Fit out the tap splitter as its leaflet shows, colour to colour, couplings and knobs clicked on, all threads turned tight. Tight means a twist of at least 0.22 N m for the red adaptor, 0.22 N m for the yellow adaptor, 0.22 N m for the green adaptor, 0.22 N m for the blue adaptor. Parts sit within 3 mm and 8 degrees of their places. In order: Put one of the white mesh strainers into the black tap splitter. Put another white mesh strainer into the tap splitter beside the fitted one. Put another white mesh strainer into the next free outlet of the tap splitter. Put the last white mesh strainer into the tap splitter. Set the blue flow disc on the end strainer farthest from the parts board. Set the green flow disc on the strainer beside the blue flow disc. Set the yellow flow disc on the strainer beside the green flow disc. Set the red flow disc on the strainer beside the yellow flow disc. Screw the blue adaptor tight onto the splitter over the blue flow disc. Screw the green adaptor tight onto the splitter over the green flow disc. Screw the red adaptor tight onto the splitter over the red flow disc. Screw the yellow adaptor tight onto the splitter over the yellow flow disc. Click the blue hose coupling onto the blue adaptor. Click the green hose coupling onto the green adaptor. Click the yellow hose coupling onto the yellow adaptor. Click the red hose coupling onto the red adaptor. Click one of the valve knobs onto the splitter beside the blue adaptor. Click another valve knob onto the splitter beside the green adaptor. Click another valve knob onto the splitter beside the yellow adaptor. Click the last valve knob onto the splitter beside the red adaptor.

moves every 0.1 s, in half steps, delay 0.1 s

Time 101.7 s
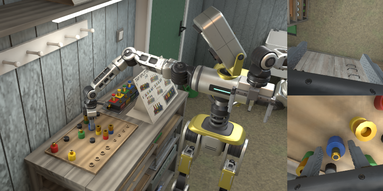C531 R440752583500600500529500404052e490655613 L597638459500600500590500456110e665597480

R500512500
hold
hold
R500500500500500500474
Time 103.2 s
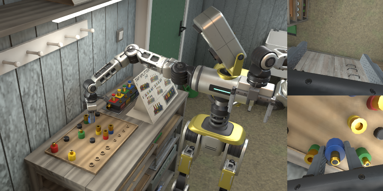C531 R440740584500600500529500404035e495651618 L597639459500600500590500456110e665597480

R537486585500478500500
R542492596500468500500
R543494600500460500500
R543494600500456498500
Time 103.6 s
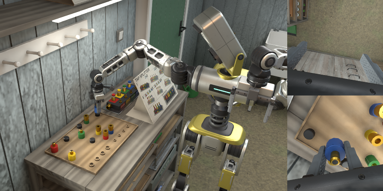C531 R448734602500600500544500410035e506648630 L597639459500600500590500456110e665597480

R541494600502452498500
R541494600502450500500
R541492600500448500500e564506532
R543494600500448500500
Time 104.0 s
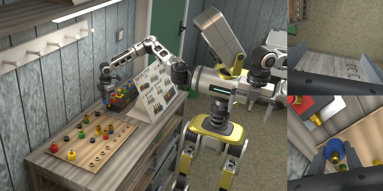C531 R456733621500600500569500428035e520646638 L597639459500600500590500456110e665597480

R543496600500446500500
R541494600500446498500
R541494598502446498500
R541496600502446500500
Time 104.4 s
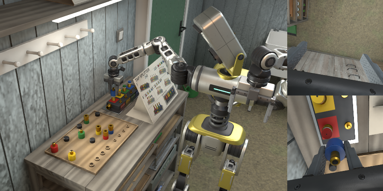C531 R466732646500600500594500465035e532648643 L597639459500600500590500456110e665597480

R543496600500448500500e531506507
R543496600500450500500e520498503
R541494600502454500500e508504503
R541494600502458500500e506516503
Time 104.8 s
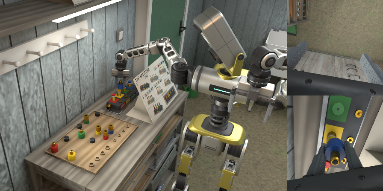C531 R476731668500600500600500503035e539649645 L597638459500600500590500456110e665597480

R541494600500464500500e498524500
R540496597500470500500e484530498
R532498578502482500500
R524498556
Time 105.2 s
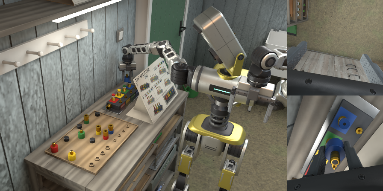C531 R484730687500600500596500527035e538655645 L597639459500600500590500456110e665597480

R513498530
hold
hold
hold
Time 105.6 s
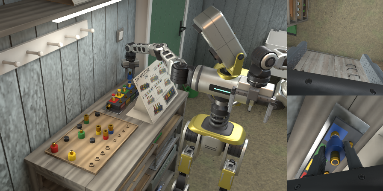C531 R488730697500600500595500532035e535658645 L597639459500600500590500456110e665596480

R500516502
R498530502500498500500
R498532500
R500524500
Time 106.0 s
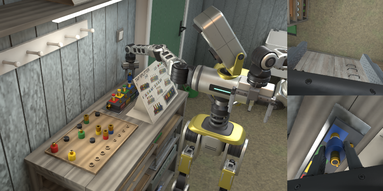C531 R488733697500600500595500533035e534660644 L597639459500600500590500456110e665596480

R500520500
R498520500
R498518500
R500516500
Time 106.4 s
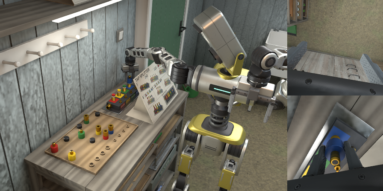C531 R488738697500600500594500533035e532664643 L597639459500600500590500456110e665596480

hold
hold
hold
R502500500
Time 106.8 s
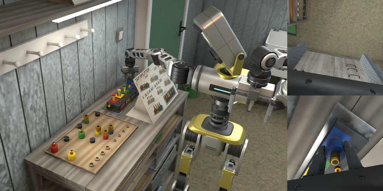C531 R488739697500600501594500533035e531665643 L597639459500600500590500456110e665596480

R502496500
hold
hold
R500502500
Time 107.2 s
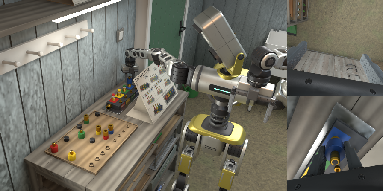C531 R488739697500600501594500533035e532665643 L597639459500600500590500456110e665596480

R500508500
hold
R500502500
hold
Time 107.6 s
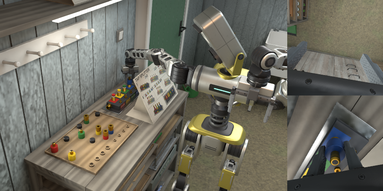C531 R488740698500600501594500533035e532665643 L597638459500600500590500456110e665596480

hold
R500504500
R500508500498508500500
R500508500498544500500
R500502500500582500500
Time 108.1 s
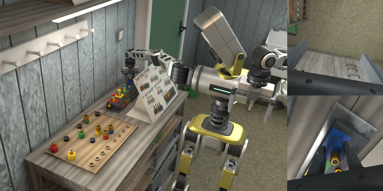C531 R488741697500600500595500531035e531667643 L597639459500600500590500456110e665596480

R500502500500602500500
R500502500500604500500e498494502
R500502500500604500500
R500502502500604500500
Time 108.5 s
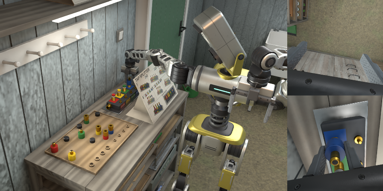C531 R488741697500600500589500454035e530666643 L597639459500600500590500456110e665597480

R500502500500604500500
R500502500500604500500
R500502500500604500500e498494500
R500502500500604500500
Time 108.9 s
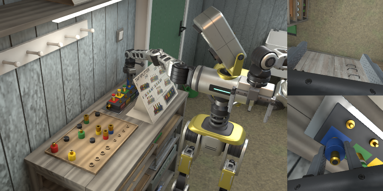C531 R488741697500600500539500408035e530666643 L597638459500600500590500456110e665597480

R500502500500604500500
R500502500500604500500
R500502500500604500500
R500502500500604500500e496494499
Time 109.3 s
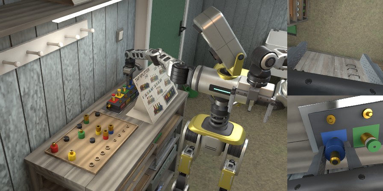C531 R488741697500600500462500407035e530665643 L597639459500600500590500456110e665597480

R500502500500604500500
R500502500500604500500
R500502500500604500500
R500502500500604500500
